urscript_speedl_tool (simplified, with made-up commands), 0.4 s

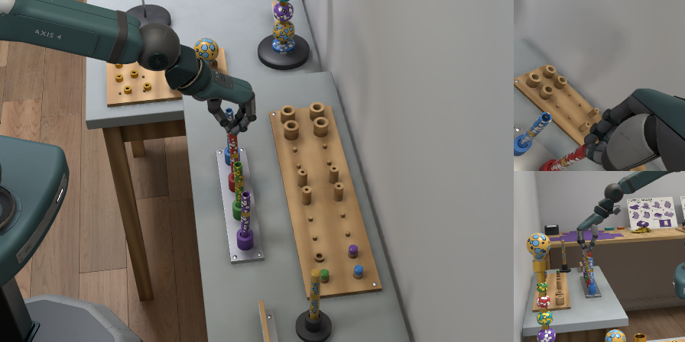R -70 1050 1096, 0 100 0, 99 0 16, 0, tips 16 42 123, 23 53 125, 6 50 124. Base. Camera 1210, -2 73 68, 100 2 0

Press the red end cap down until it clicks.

speedl(in_tool([0.000, 0.000, -0.001, 0.00, 0.00, 0.00]), a=5)
rq_move(221)
set_thumb([-0.001, -0.030, 0.004])
set_index([0.000, 0.019, 0.004])
set_middle([0.000, 0.029, 0.004])
set_base([0.000, 0.000, 0.000])
